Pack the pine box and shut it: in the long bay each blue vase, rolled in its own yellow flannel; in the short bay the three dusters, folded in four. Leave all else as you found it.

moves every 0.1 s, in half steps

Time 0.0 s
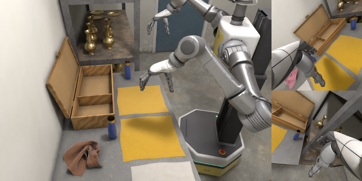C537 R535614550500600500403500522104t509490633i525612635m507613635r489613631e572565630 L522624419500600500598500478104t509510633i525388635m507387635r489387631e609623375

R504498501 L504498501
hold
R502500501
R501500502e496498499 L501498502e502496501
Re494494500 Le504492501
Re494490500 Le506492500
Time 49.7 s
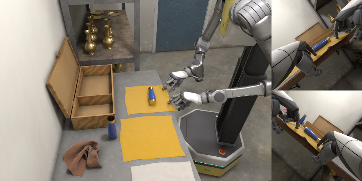C537 R550686495448582478424443468022t516533635i516595635m507547580r489544572e625657597 L555685457443582508581557489033t514478634i516405636m507453580r489457572e687636449

R496494499t500503500 L497494503t500499500
R496494499t500504500 L495494503
R496494501 L495494503t500499500
R496494501t500504500 L496494501t500499500
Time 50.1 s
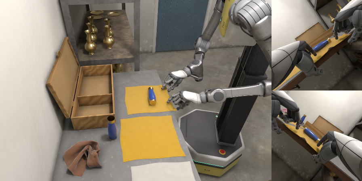C537 R549685495448582478424443468019t516536635i516595635m507547580r489544572e624657596 L554684457443582508581557489033t514478634i516405636m507453580r489457572e686637448

R496494499t500504500 L498494501t500498500
R496494499 L497494503
R498494499t500504500 L495494503
R498494499t500504500 L496494501t500498500
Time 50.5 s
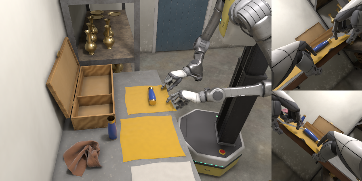C537 R548684494448582478424443468014t517541635i516595635m507547580r489544572e624657596 L553683457443582508581557489031t514476634i516405636m507453580r489457572e685637447

R496494499t500504500 L496494501
R496496499t501504500 L497494503t500498500
R496496499t500504500 L497494503t500498500
R498496499t501504500 L498494501t500497500
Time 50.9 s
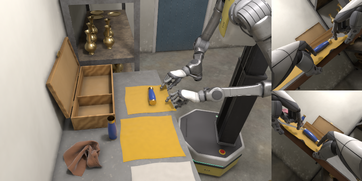C537 R547683494448582478424443468010t518545635i516595635m507547580r489544572e623657595 L552683457443582508581557489029t514474634i516405636m507453580r489457572e684638447

R498496499t501505500 L498496501
Rt501508497i501491500m500500499r500500499 Lt500497500
Rt500501499i500498500m499500500 Lt500497500
Rt500501500i500496500m499500500 Lt500497500
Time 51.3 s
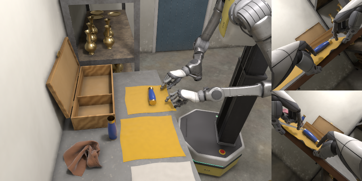C537 R547683494448582478424443468000t519552633i516590635m507547580r489544571e622657595 L551682457443582508581557489026t515471635i516405636m507453580r489457572e684638446

Ri500497500m500500501 Lt500497500
Ri500495500r500500501 Lt500497500
Ri500495500 Lt500497500
Ri500495500 Lt500497500
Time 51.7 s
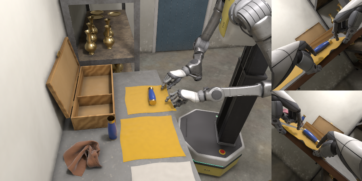C537 R547683494448582478424443468000t518550635i516586635m507547581r489544572e622657595 L551682457443582508581557489022t516467635i516405636m507453580r489457572e684638446

Ri500495500 Lt500496500
Ri500495500
Ri500495500 Lt500496500
Ri500495500 Lt500496500
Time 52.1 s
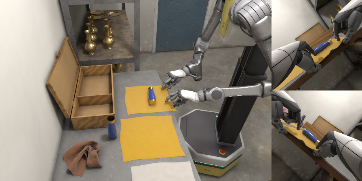C537 R547683494448582478424443468000t518550635i516580635m507547581r489544572e622657595 L551682457443582508581557489018t516463635i516405636m507453580r489457572e684638446

Ri500495500
Ri500495500 Lt500496500
Ri500495500 Lt500496500
Ri500495500 Lt501496500
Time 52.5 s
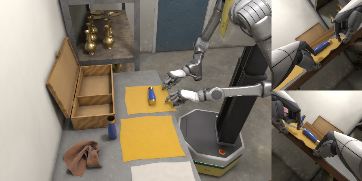C537 R547683494448582478424443468000t518550635i517574635m507547581r489544572e622657595 L551682457443582508581557489014t517458635i516405636m507453580r489457572e684638446

Ri500495500 Lt501496500
Ri500495500 Lt501496500
Ri500495500 Lt501496500
Ri500495500 Lt501495500
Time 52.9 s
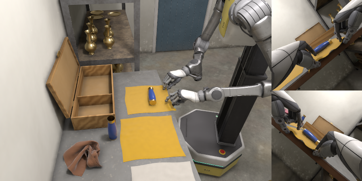C537 R547683494448582478424443468000t518550635i517569636m507547581r489544572e622657595 L551682457443582508581557489010t518454635i516405636m507453580r489457572e684638446

Ri500494500 Lt501495498i501505500r500500499
Ri500494500 Lt501488495i501514500m500500497r500500497
Ri501493500 Lt500499500i500501500m499500500r500500499
Ri501491499 Li499500500m500500501r500500501
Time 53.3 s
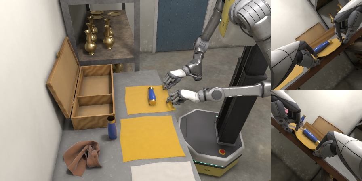C537 R547683494448582478424443468000t518549635i517566637m507547581r489544572e622657595 L551682457443582508581557489000t519447633i516412636m506453579r489457570e684638446

Rt500502499i501493498 Li499500500
Rt501512496i502484495m500500497r500500498 Lt500501501i500504500r500500501
Rt502520492i504477491r500500497 Li500504500
Rt503524490i505474489m500500496r500500497 Li500505500
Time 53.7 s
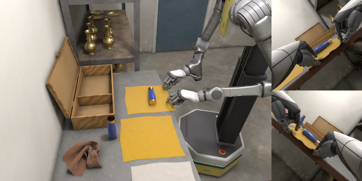C537 R547682494447582478424443468000t518550635i517564637m507547578r489544569e622657595 L551682457443582508581557489001t518450635i516414636m507453581r489457571e684638446

Rt503523491m500500497r500500497 Li500505500
Rt503523491m500500497r500500497 Li500505500
Rt503523491m500500497r500500497 Li500506500
Rt503522491m500500497r500500497 Li500506500
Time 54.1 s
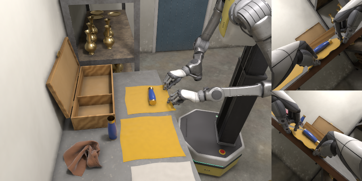C537 R547682494447582478424443468000t518550635i517565637m507548575r489544566e622657595 L551682457443582508581557489000t518450635i516419636m507453581r489457571e684638446

Rt503522491m500500497r500501497 Li500506500
Rt503522491m500500497r500501497 Li500507500
Rt503522491m500500497r500501497 Li500507500
Rt503522491m500500497r500501497 Li500507500
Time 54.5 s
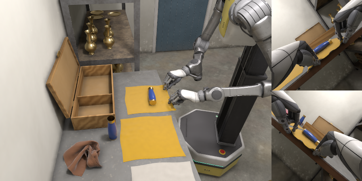C537 R547683494447582478424443468000t518551635i517565637m507548571r489545562e622657595 L551682457443582508581557489000t518450635i516428636m507453581r489457571e684638446

Rt503522491m500500497 Li500507500
Rt503522491m500500497r500501499 Li501507500
Rt503522491m500501497r500501499 Li501507500
Rt503522491 Li501507500
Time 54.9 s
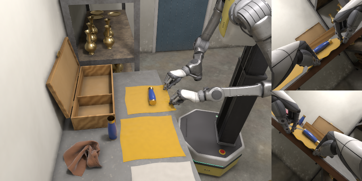C537 R547683494447582478424443468000t518551635i517565637m507549568r489546560e622657595 L551682457443582508581557489000t518451635i517434637m507453581r489457571e684638446

Rt503522491 Li501508499
Rt503522491 Li501510499
Rt503522491 Lt501491497i502512496m500500499r500500499
Rt503522491 Lt502482494i503519493m500500496r500500497
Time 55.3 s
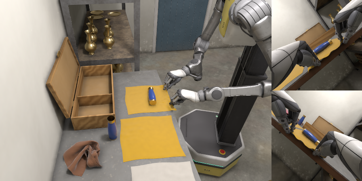C537 R547683494447582478424443468000t518551635i517565637m507549568r489546560e622657595 L551682457443582508581557489000t518452635i517438637m507453580r489457571e684638446

Rt503522491 Lt503474490i505526489
Rt503522491 Lt503475490m500500496r500500497
Rt503522491 Lt503476490m500500497r500500497
Rt503522491 Lt502478491m500500497r500500497
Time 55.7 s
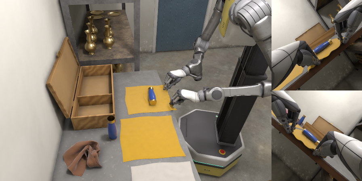C537 R547683494447582478424443468000t518551635i517565637m507549568r489546560e622657595 L551682457443582508581557489000t518449635i517438637m507452575r489457567e684638446

Rt503522491 Lt502478491m500500497r500500497
Rt503522491 Lt502478491m500500497r500499497
R499498502501500498500t503522491 L500496500499500498500t502478491m500500497r500499497
R498492501501500496500t503522491 L498492501499500496500t502478491m500500497r500499497
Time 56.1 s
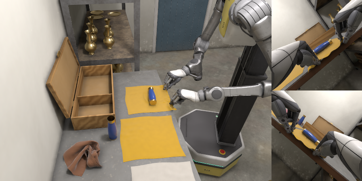C537 R547682494448582478424443468000t518551635i517565637m507549568r489546560e622657595 L551682457444582507581557489000t518449635i517438637m507452572r489456564e684638446

R492482500502500494500t502522491 L492482500500500494500t502478491m500500497r500499497
R488470498503500490500t502522491e476494495 L487470500500502492500t502478491m500500497
R484462499502500486500t502522491e469490493 L484464499502502486500t502478491m500500497r500499499
R480460498503500482500t502522491e464488489 L480460498501502482500t502478491m500499498r500498499
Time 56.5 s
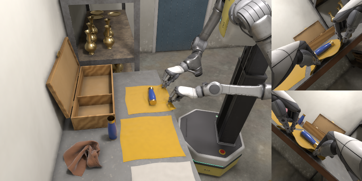C537 R544676493455587480419451467000t518551635i517565637m507549568r489546560e618656594 L548676457451587509586549489000t518450635i517439637m507452569r489454561e680636435

R478462497504498480500t502522491 L477460499502504480500t503478490
R475464499503498478500t502522491 L475464499503504478500t503478490
R473468498501498475500t502522491 L473466498503504476500t503478490
R471470498503498476500t503522491 L471470498503502476500t503477490
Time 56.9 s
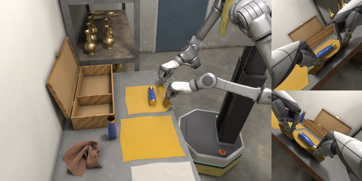C537 R538670493471594481413466465000t518551635i517564636m507549568r489546560e609652591 L543669456467594512593535487000t518450635i517439636m507451568r489453560e665632414

R470472497503498478500t503522491 L470472497503502476500t503477491
R467474498501498477500t503522491 L468474496503502476500t503477491
R465478498501498475500t503522491e446470484 L465478498503502476500t503477491
R463480497503498476500t503522491e443466481 L463480497505502476500t503478490
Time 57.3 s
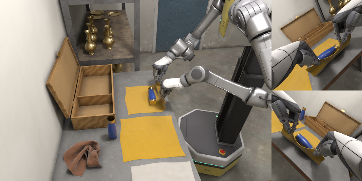C537 R531665492489598482409483463000t518550635i517564636m507549568r489546560e599647587 L536665455484598515598518487000t518449635i517439637m507451568r489453560e646626399

R463482497503500478500t503522491e451468481 L463482497504502478500t503478490
R468484496499500481500t503522491e452466487 L468484496503500482500t503478490
R475488499500500485500t503522491e454466501 L476488497502500486500t503478491
R485492502500500492500t503522491e463472505 L485492500501500490500t502478491
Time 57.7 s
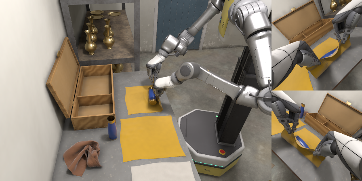C537 R525663491502598483407495463000t518550635i517564636m507549568r489546560e588640585 L530663454497598518599506487000t518450635i517439637m507451568r489453560e630620391

R493494502501500496500t503522491e478484504 L494494500t502478491
Rt503522491 Lt503478491
Rt503522491 Lt503478491
Rt503522491 Lt503478491
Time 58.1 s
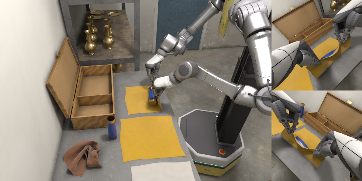C537 R525663491503599483407496463000t518550635i517564636m507549568r489546560e585638585 L530662454498598518599504487000t518449635i517439637m507451568r489453560e628619390

Rt503522491 Lt503478491
Rt503522491 Lt503478491
Rt503522491 Lt503478491
Rt503522491 Lt503478491
R499498502499500498500t503522491 L498498501501500498500t503478491
R493500502499502496500t503522491 L492498500502498494500t503478491
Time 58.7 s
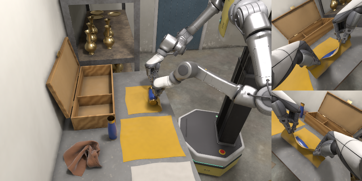C537 R524663491504598483407497463000t518550635i517564636m507549568r489546560e585638585 L529662454499598518599503487000t519449635i517439637m507451568r489453560e627619390

R481502501499504489500t503522491e480482492 L482500497503496490500t503478491
R473502500500506485500t503522491e467470492 L475502494504494487500t503478491
R468502503499508481500t503522491e459460492 L469504493503492482500t503478491
R464506502500510479500t503522491e454454492 L465506491504490478500t503478491
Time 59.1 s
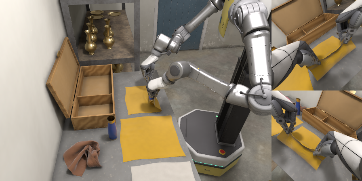C537 R518664491515597482406509467000t518550635i517564636m507549568r489546560e580632584 L523664453509597521599492492000t519449635i517439637m507451568r489453560e618617389

R462508501501510477500t503522491e450448491 L464508493505490476500t502478491
R464512502501510477500t503522491e453448488 L464510493504490478500t502478491
R464516502498510479500t503522491e459448483 L465516491504490478500t502478491
R464522502498508479500t503522491e465450479 L465522491504492478500t502478491
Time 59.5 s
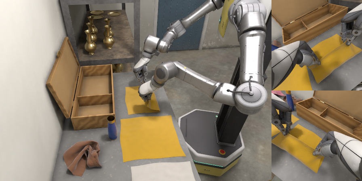C537 R510667490530593480407525474000t518550635i517564636m507549568r489546560e570622582 L516667451524593526597475498000t519449635i517439637m507451568r489453560e606615390

R470528503501508477500t503522491e466452473 L470526495504492478500t502478491
R474530503502508480500t502522491e472454469 L475530494504492478500t502478491
R480530502501508482500t502522491e478458468 L480530496503492482500t502478491
R487528502500506485500t502522491e483464468 L489528497502494486500t502478491
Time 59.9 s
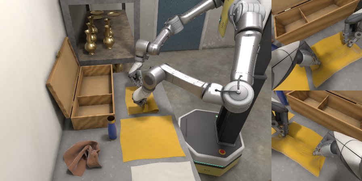C537 R506674490544587479411540479000t518550635i517564636m507549568r489546560e564612576 L510674451536588532592461502000t519449635i517439637m507451568r489453560e596616394

R493522504501504490500t502522491e489474474 L494520498501496490500t502478491
R498512506502504494500t502523491e493482483 L498512499500498494500t502478491
R501506504t502523491 L501506498t502478491
Rt502523491 L502502499498500499500t502478491
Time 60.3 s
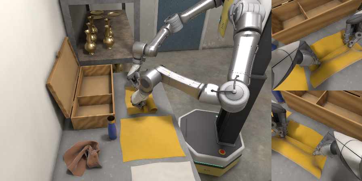C537 R505677490547586478412544482000t518550635i517564636m507549568r489546560e562608573 L510676451540586533590457503000t519449635i517439637m507451568r489453560e593618396

Rt502522491 Lt502478491
Rt502522491 Lt502478491
Rt502522491 Lt502478491
Rt502522491 Lt502478491
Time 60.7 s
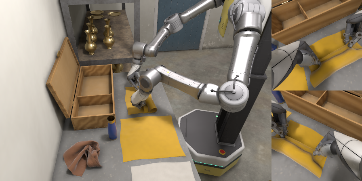C537 R504677490547586478412544482000t518550635i517564636m507549568r489546560e562608573 L510676451540586532590457503000t519449635i517439637m507451568r489453560e593618396

Rt502523491 Lt502478491
Rt502523491 Lt502478491
Rt502522491i504475490 Lt502479491i505525489
Rt501511495i503482493m500500502r500499503 Lt500490496i503517493m500501503r500502503
Rt498495499i498496497m500498507r500497507 Lt499506499i501503497m500501504r500503507
